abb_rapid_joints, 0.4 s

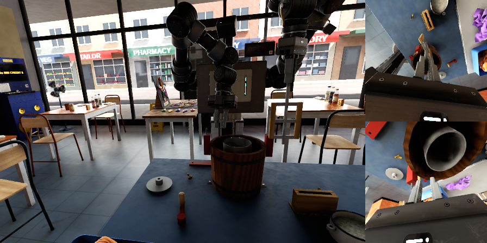R joints 133 -4 -113 131 -63 5 -119, 414 -60 265, 37 -11 -92, 37 93 4, 22. L joints 144 14 -122 94 -72 51 -146, 498 155 442, 0 0 -100, 77 -64 0, 9. Torso joints 696. Base. Camera 1150 -84 482, -95 -17 -26, -16 99 -5
T_ROB_R: MoveAbsJ [132.7,-3.8,-112.6,130.8,-63.4,4.9,-118.7], vmax, fine, tool0;
T_ROB_R: g_MoveTo 21.6;
T_ROB_L: MoveAbsJ [143.8,13.7,-122.1,93.7,-71.7,50.7,-146.5], vmax, fine, tool0;
T_ROB_L: g_MoveTo 9.3;
Set_torso [695.8];
Set_base [0.0,0.0,0.0];

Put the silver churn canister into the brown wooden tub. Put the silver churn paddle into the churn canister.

T_ROB_R: MoveAbsJ [132.5,20.1,-117.7,133.0,-61.6,12.4,-124.1], vmax, fine, tool0;
T_ROB_L: MoveAbsJ [142.4,4.6,-111.4,93.4,-70.3,51.2,-131.8], vmax, fine, tool0;
T_ROB_L: g_MoveTo 0.0;
Set_base [-0.2,0.0,0.0];
